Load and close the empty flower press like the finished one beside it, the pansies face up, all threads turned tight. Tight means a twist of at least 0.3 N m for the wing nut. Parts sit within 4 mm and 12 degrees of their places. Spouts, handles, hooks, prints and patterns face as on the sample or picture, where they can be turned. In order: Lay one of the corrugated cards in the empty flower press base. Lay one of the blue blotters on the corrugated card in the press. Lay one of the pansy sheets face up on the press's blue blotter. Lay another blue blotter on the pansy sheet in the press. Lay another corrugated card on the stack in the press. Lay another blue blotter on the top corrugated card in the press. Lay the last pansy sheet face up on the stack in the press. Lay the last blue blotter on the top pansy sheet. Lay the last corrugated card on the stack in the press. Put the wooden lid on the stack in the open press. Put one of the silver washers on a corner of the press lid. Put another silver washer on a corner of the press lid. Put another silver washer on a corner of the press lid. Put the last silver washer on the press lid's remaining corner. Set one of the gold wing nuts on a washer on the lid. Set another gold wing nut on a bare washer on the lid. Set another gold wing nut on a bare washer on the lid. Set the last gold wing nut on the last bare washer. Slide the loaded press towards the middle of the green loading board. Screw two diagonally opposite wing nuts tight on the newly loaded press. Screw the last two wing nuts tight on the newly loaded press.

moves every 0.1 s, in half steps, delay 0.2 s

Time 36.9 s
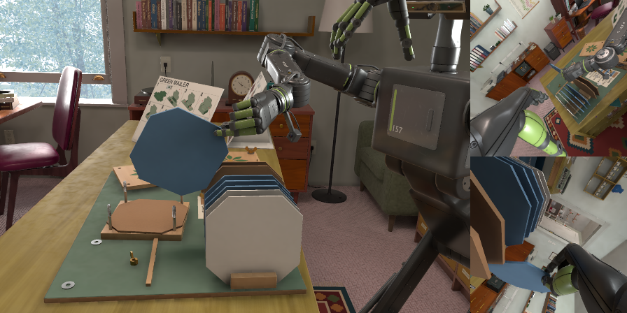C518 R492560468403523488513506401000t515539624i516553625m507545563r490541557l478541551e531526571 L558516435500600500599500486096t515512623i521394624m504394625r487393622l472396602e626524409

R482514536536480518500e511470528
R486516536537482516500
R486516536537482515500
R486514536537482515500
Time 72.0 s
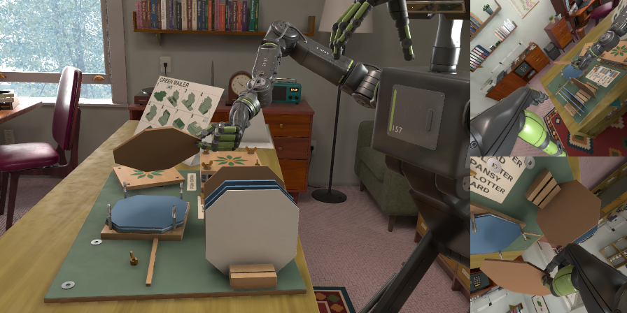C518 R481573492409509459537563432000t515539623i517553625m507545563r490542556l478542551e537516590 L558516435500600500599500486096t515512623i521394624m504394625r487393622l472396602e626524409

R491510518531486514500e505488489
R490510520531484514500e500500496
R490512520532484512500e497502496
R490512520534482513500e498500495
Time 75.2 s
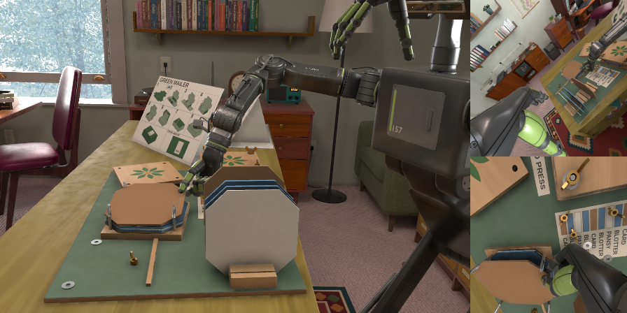C518 R470613507436540434529592527000t518540623i523553626m507545562r490543556l478542551e528543590 L558516435500600500599500486096t515512623i521394624m504394625r487393622l472396602e626524409

R511498501
R517502502i499501499
R524504501
R533506501t500501500
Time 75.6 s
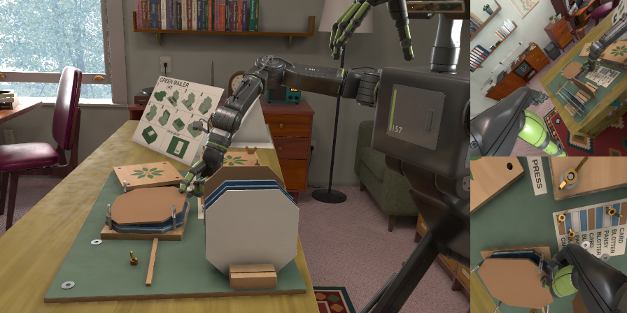C518 R471613507436540434530592527000t516536623i518556625m507545562r490543556l478542551e529542591 L558516435500600500599500486096t515512623i521394624m504394625r487393622l472396602e626524409

R538506501
R524502501i500501500m500500502r500499501l500499501
Rt499499501i499502501r500500503
R502498501t499498501i499502501m500499507r500499504l501498505
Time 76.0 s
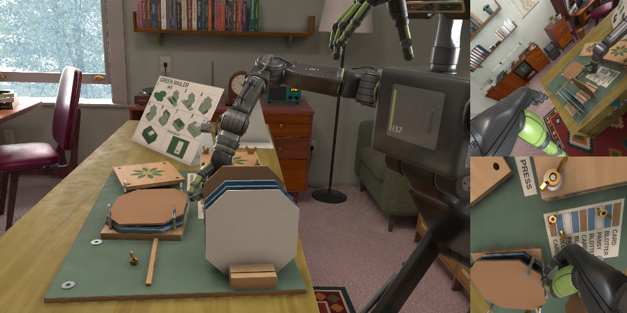C518 R477614507436540434530592527000t516536623i517556625m507545562r490543556l478542551e529542593 L558516435500600500599500486096t515512623i521394624m504394625r487393622l472396602e626524409

Rm500497506r500497504l501499503
Ri500501500m499499507r500498506l501499506
Ri500501500m499500505
Rl500499504
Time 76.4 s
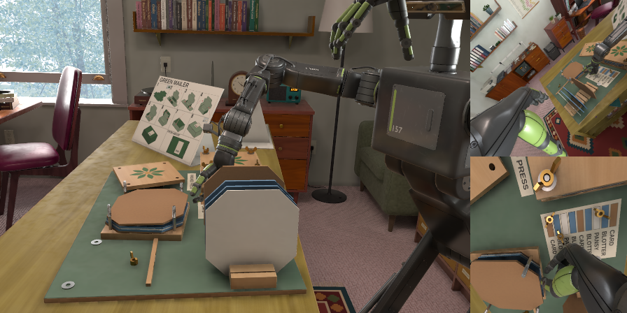C518 R477614507436540434530592527001t515535624i516559626m507543569r490541560l479540554e529542593 L558516435500600500599500486096t515512623i521394624m504394625r487393622l472396602e626524409

R504496500m500500502r500500502l500500502
Rm500500501l500500501
hold
hold
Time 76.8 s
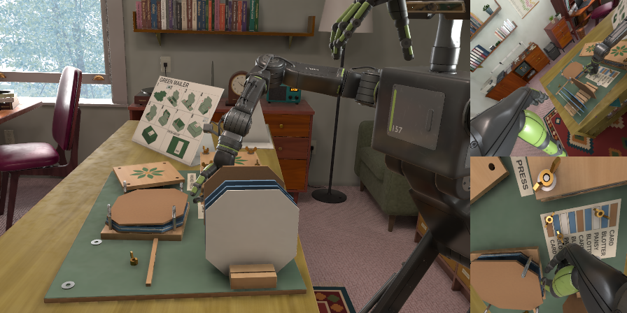C518 R478614507436540434530592527002t515535624i516560626m506543574r490540565l479539559e529542593 L558516435500600500599500486096t515512623i521394624m504394625r487393622l472396602e626524409

R518460487490512493500e503480499
R534422472481524484500e506466501
R540404464476530481500e507462499
R541408467477530479500e507466499
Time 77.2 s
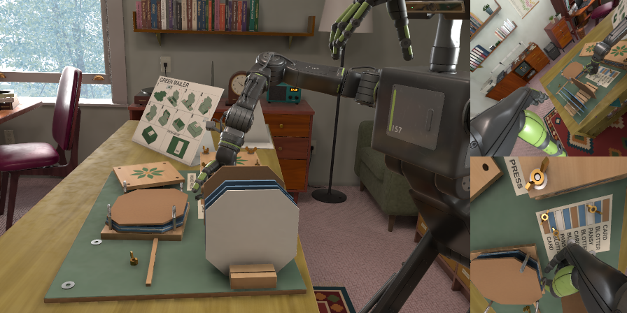C518 R480609505434539436535592520002t515535624i516560626m506543574r490540566l479539559e529540593 L558516435500600500599500486096t515512623i521394624m504394625r487393622l472396602e626524409

R541408467477528479500e507464495
R540410466476528481500
R540412464474532480500
R543418464472534477500
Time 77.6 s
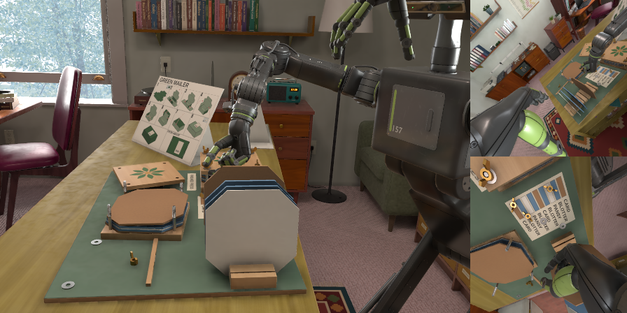C518 R489586497426539446551585492002t515535624i516560626m506543574r490540566l479539559e532530593 L558516435500600500599500486096t515512623i521394624m504394625r487393622l472396602e626524409

R548438459469538473500
R548462459467540472500e504478479
R546480458465542471500
R546490458465544471500
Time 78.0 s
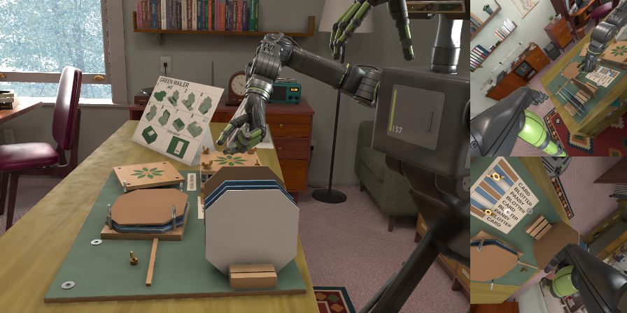C518 R497574490421543457559572463002t515535624i516560626m506543574r490540566l479539559e532526591 L558516435500600500599500486096t515512623i521394624m504394625r487393622l472396602e626524409

R547496461465544471500
R547496461464542473500
R547496461464542473500
R549496457465544471500
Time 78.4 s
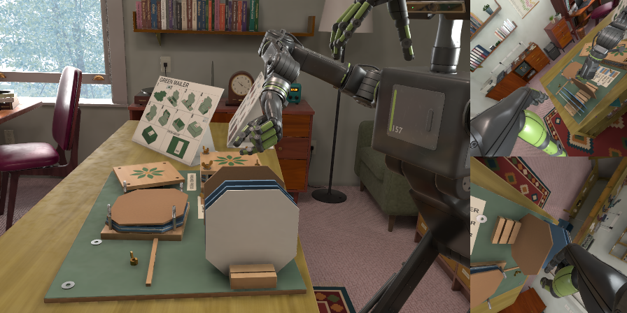C518 R508572480419552472553542426002t515535624i516560626m506543574r490540566l479539559e532523584 L558516435500600500599500486096t515512623i521394624m504394625r487393622l472396602e626524409

R557498450465542471500
R565496443467540472500
R573496436472536477500
R571500435476530481500e505512415
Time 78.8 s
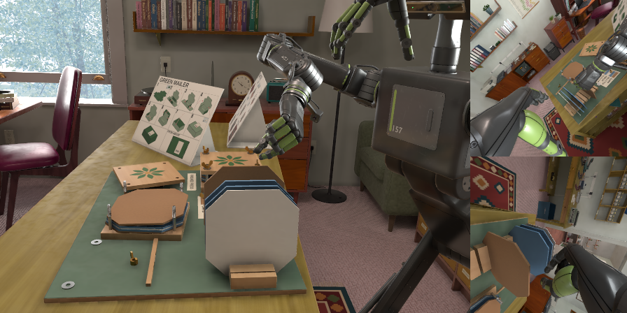C518 R520573470425563482532512406002t515535624i516560626m506543574r490540566l479539559e531527573 L558516435500600500599500486096t515512623i521394624m504394625r487393622l472396602e626524409

R543514446482520486500e506516431
R510524463488512492500
R497520483494506495500
hold
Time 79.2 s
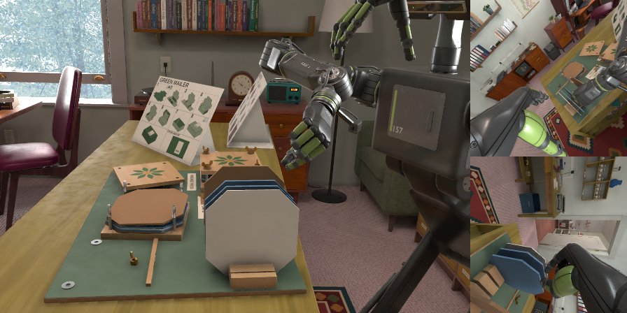C518 R530575458429569486517497402002t515535624i516560626m506543574r490540566l479539559e532529560 L558516435500600500599500486096t515512623i521394624m504394625r487393622l472396602e626524409

hold
hold
R501498503
hold
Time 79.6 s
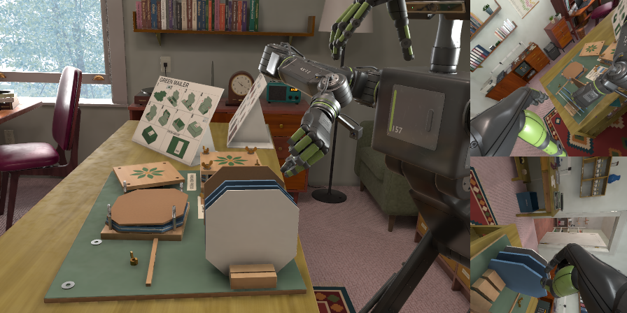C518 R529577457430570486516495401002t515535624i516560626m506543574r490540566l479539559e531532558 L558516435500600500599500486096t515512623i521394624m504394625r487393622l472396602e626524409

R498500504
hold
hold
R500498504
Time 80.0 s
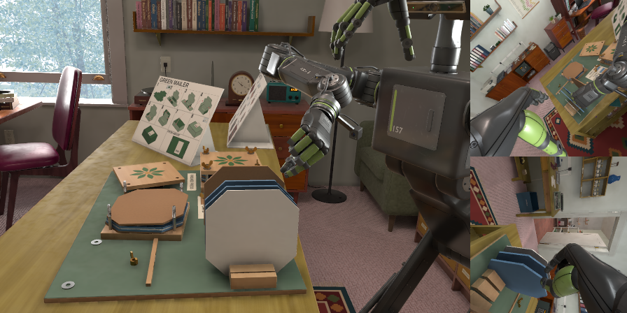C518 R529577457430570486516495401002t515535624i516560626m506543574r490540566l479539559e531532558 L558516435500600500599500486096t515512623i521394624m504394625r487393622l472396602e626524409

hold
hold
R496504500
R487512498500502500500
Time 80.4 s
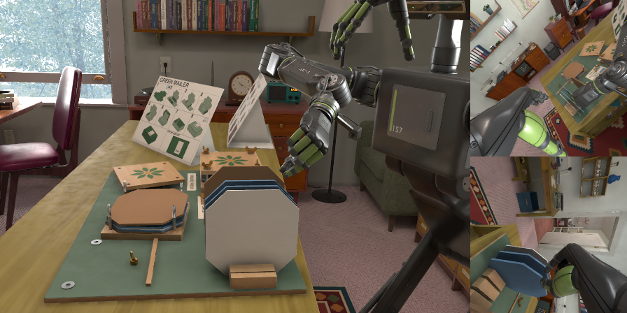C518 R529577457430570486516495401002t515535624i516560626m506543574r490540566l479539559e531532558 L558516435500600500599500486096t515512623i521394624m504394625r487393622l472396602e626524409

R483514498
R483516498
R483518498
R480518499t500505500i500494500
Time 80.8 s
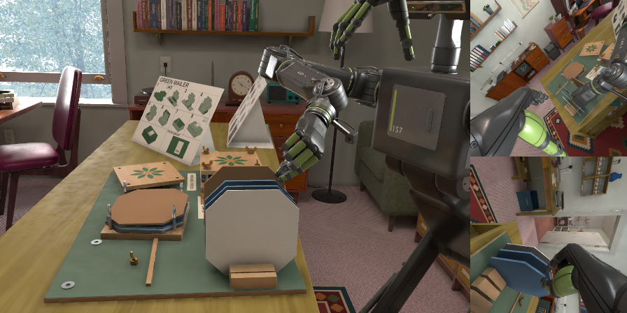C518 R526580456430570486515496401002t515535624i516560626m506543574r490540566l479539559e531534558 L558516435500600500599500486096t515512623i521394624m504394625r487393622l472396602e626524409

R484512501
R495506502i500493500
Rt500501500
R501498503t501509497i502489496m500500499r500500499l500500499
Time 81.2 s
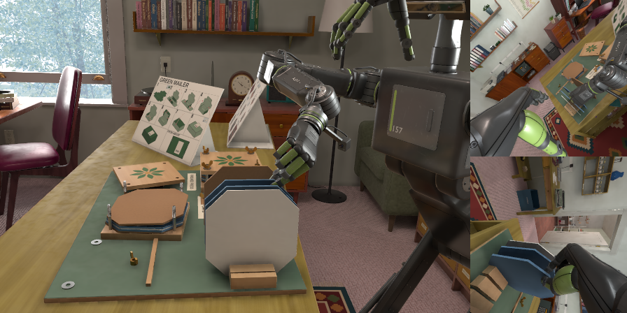C518 R522584455430570486515496401000t515538625i516556626m506543574r490540566l479539559e530537558 L558516435500600500599500486096t515512623i521394624m504394625r487393622l472396602e626524409

Rt503518492i504481491m500500497r500500497l501500497
Rt504525489i505476488
R499494502i504477489m500500497r500500497
R493470501500500504500t503523490m500500497r500500497l501500498
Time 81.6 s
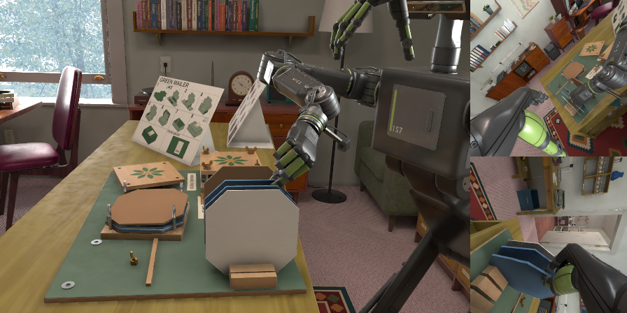C518 R522584455430570486515496401000t515539624i516553625m506543572r490540563l479539557e530537558 L558516435500600500599500486096t515512623i521394624m504394625r487393622l472396602e626524409

R484446501499500511500i504477489m500500497l500500498
R468438502498500517500m500500497r500500497l500500498
R449442499497500519500m500500497r500500497l500500498e505474507
R426456496497500523500e504482506
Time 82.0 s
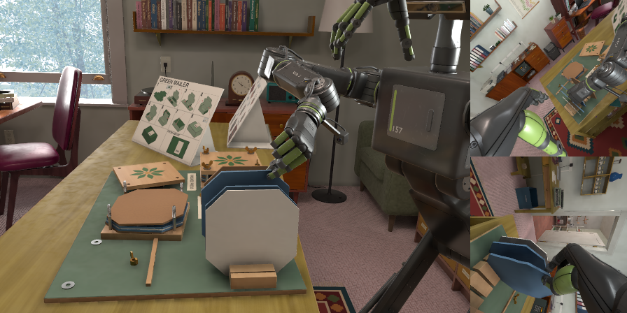C518 R520576455426566486515496401000t515540624i518553626m506543568r490540561l479539555e531534558 L558516435500600500599500486096t515512623i521394624m504394625r487393622l472396602e626524409

R408470496497500528500m500500497r500501498l500501498
R403480500501496530500
R413486507508492529500
R433494522517486529500t505522490m500501498r499501499l500501499
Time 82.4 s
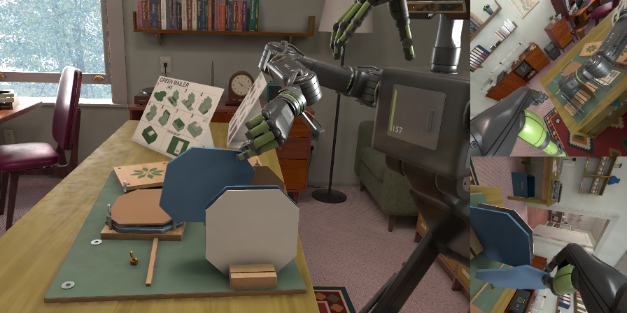C518 R499567453414549485517498401000t514540624i517553626m506544565r491541558l479540552e531531560 L558516435500600500599500486096t515512623i521394624m504394625r487393622l472396602e626524409

R456500534525480526500
R475506541529478522500
R483508543531478518500r500501499l500501499e510460525
R486510545532478516500e513456522
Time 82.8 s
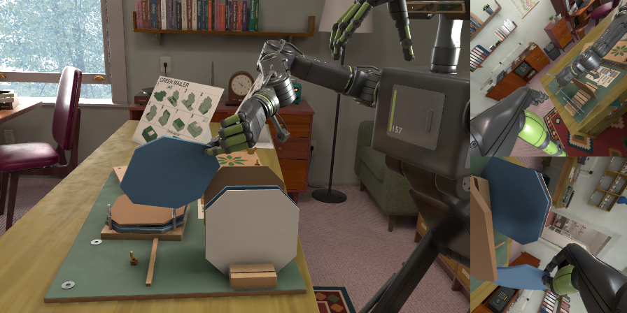C518 R488567459408535480528519406000t515540624i517553626m506545563r490541557l478541552e531528565 L558516435500600500599500486096t515512623i521394624m504394625r487393622l472396602e626524409

R486510545534478517500e515456519
R487512543534478517500e519456512
R486510545533478519500e516464513
R486510545533476519500e506484519
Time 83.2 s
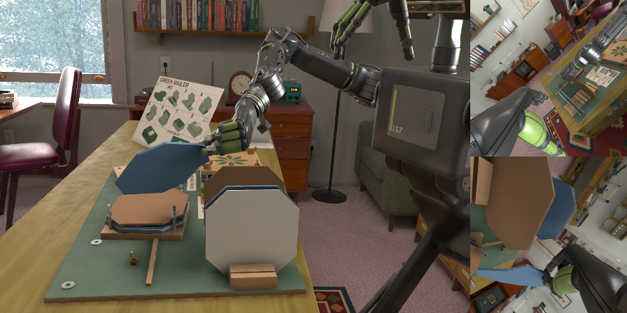C518 R485569467408529473538542418000t515540624i517553626m506545563r490542556l478542551e533521569 L558516435500600500599500486096t515512623i521394624m504394625r487393622l472396602e626524409

R486510545534476517500e499500524
R487512543534478517500e494512526
R487512543534478517500t506522490r500501500e489522530
R487510543534476517500e490522529
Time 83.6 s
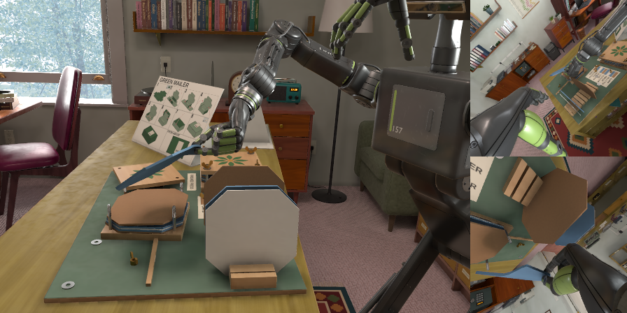C518 R481572476410524462543568441000t515540624i517553626m506545563r490542556l478542551e535517575 L558516435500600500599500486096t515512623i521394624m504394625r487393622l472396602e626524409

R487510543533476519500
R487508543533478519500
R487508543533478519500
R485508542533478519500
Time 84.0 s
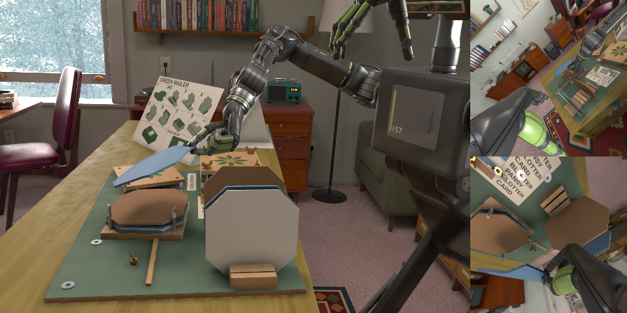C518 R478575485415522453540585467000t515540624i517553626m506545563r490543556l478542551e534520581 L558516435500600500599500486096t515512623i521394624m504394625r487393622l472396602e626524409

R485508542533476519500e495516520
R485508544533478519500e495516522
R485510544534478517500
R485508542534478517500
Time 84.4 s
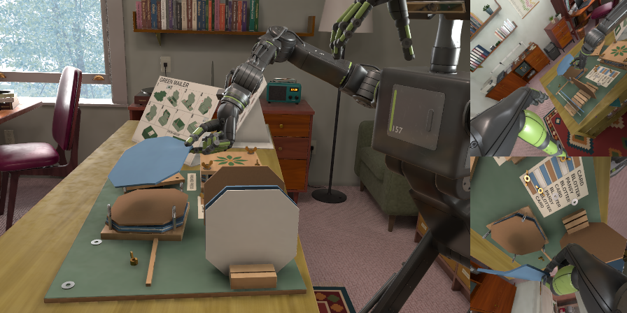C518 R475577494420523444531595496000t515540624i517553626m506545563r490543556l478542551e533522586 L558516435500600500599500486096t515512623i521394624m504394625r487393622l472396602e626524409

R486506540533478519500e497514519
R486508540533478519500
R486514540531478518500
R490526533524482514500
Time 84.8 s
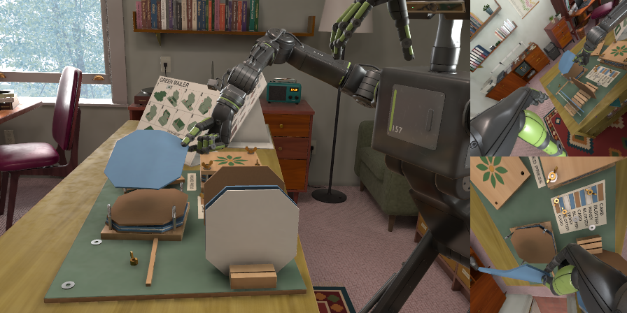C518 R472579502427528438516596524000t515540624i517553626m506545563r490543556l478542551e533523590 L558516435500600500599500486096t515512623i521394624m504394625r487393622l472396602e626524409

R495538522516490508500
R499528511509496505500e494518499
Rt507523490
R502498501
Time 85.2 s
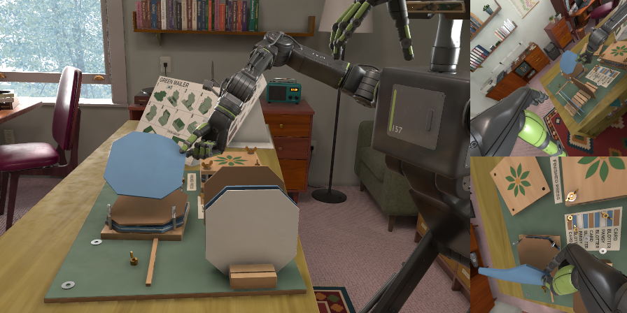C518 R470586507431531435506593537000t515540624i517553626m506545563r490543556l478542551e533525591 L558516435500600500599500486096t515512623i521394624m504394625r487393622l472396602e626524409

hold
hold
hold
hold
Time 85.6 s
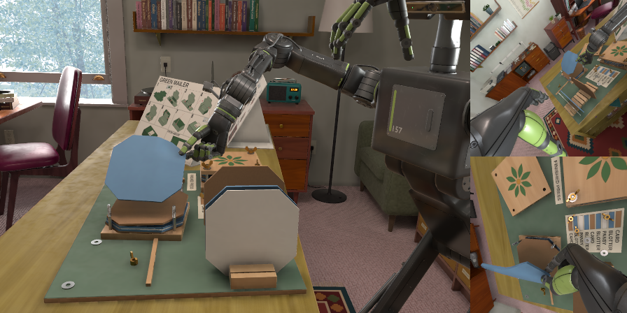C518 R470586507431531435506592538000t517540624i517553626m506545563r490543556l478542551e533526591 L558516435500600500599500486096t515512623i521394624m504394625r487393622l472396602e626524409

R503496499
hold
hold
hold
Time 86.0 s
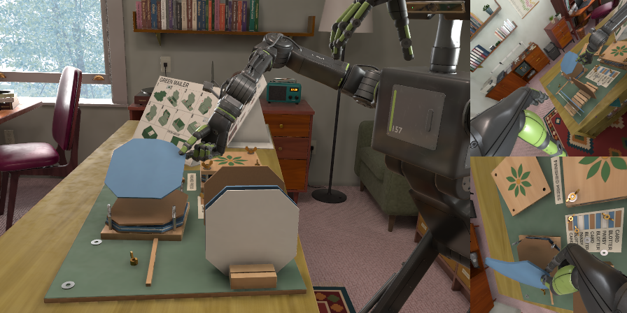C518 R470586507431531435506592538000t517540624i517553626m506545563r490543556l478542551e533526591 L558516435500600500599500486096t515512623i521394624m504394625r487393622l472396602e626524409

R501526498496496498500
R500552496494492495500
R501562498
R500552500497498496500
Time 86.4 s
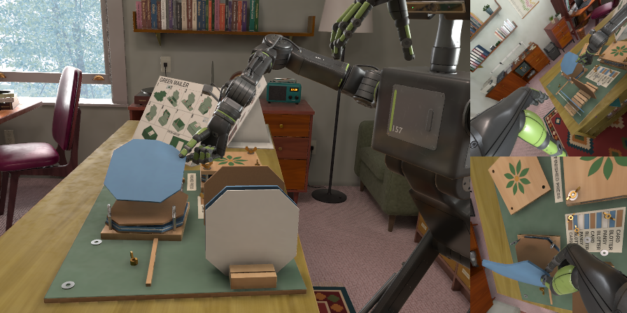C518 R470592506433531433507593536000t517540624i517553626m506545563r490543556l478542551e531529591 L558516435500600500599500486096t515512623i521394624m504394625r487393622l472396602e626524409

R502542501496500491500
R503530504495502488500
R503526504494502486500
R501526503494502486500
